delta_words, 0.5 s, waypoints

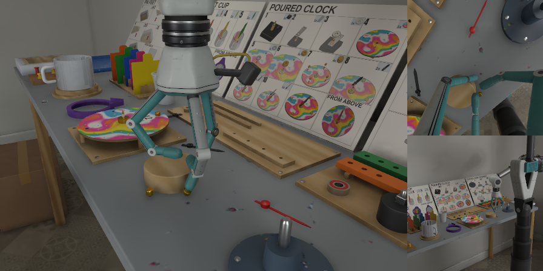R -21 259 426, 0 100 0, -71 0 -70, 9, tips 0 1 199, 13 8 146, -14 8 146. Camera 284, 0 39 92, 100 0 0

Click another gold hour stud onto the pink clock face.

R right 2 up 7 near 3 close 1t500498501i500500500m500500500
